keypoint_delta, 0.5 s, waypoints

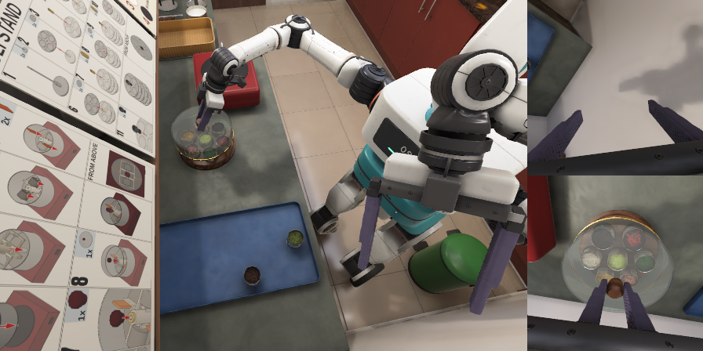R -208 744 642, -41 91 -9, 23 0 -97, 31. L 218 397 67, -3 76 -65, 82 -35 -45, 128. Base. Camera 884, 2 86 50, 100 -2 0

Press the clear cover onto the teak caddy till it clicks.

R501541500508501470494500530 L500500500 B500500500
